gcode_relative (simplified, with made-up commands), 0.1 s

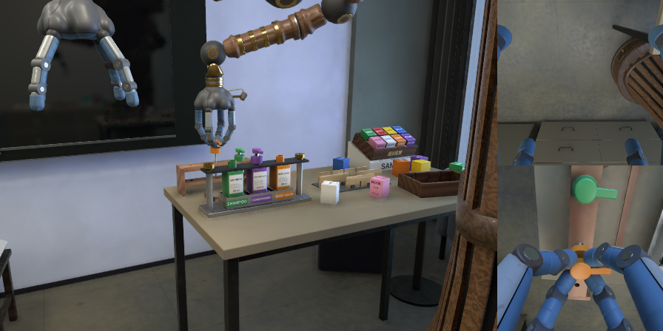R 731 -332 169, 0 -1 -100, -21 98 -1, 20, tips 0 -19 178, 19 0 179, 0 21 178, -20 0 179. L 651 265 360, 0 0 -100, 13 -99 0, 195, tips 0 110 179, 110 0 179, 0 -110 179, -110 0 179. Base. Camera -4 834 418, 45 -86 -24, -89 -46 0

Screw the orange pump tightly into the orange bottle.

T1 G91 G1 X0.3 Y-0.1 Z21.5 A0.0 B0.0 C-0.2 S5.1
